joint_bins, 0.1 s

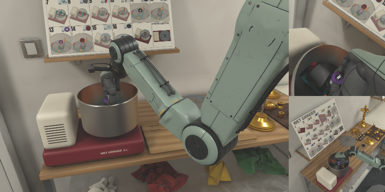R joints 19 11 113 -9 -85 20, 603 -187 195, 8 5 -100, 77 -64 3, 22, tips 22 28 129, 23 83 131, 8 54 76, -13 52 68. Torso joints 789. Base. Camera 115 381 562, 45 -78 -43, -87 -49 -3

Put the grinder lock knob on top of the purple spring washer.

128 128 128 128 128 128 58 128 128 128 128 128 128 128 127 131 128 129 129 128 128 128 128
